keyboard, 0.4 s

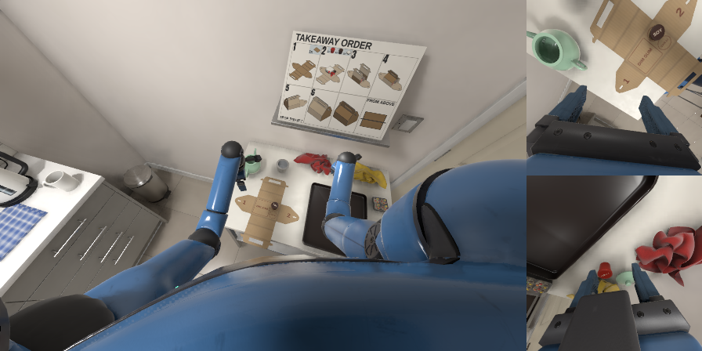R 415 823 502, 25 94 23, -66 0 75, 62. L -97 712 416, 6 100 7, 12 6 -99, 94. Base. Camera 906, 0 85 52, 100 0 0

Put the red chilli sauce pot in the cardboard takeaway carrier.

R> d40 w18 e5
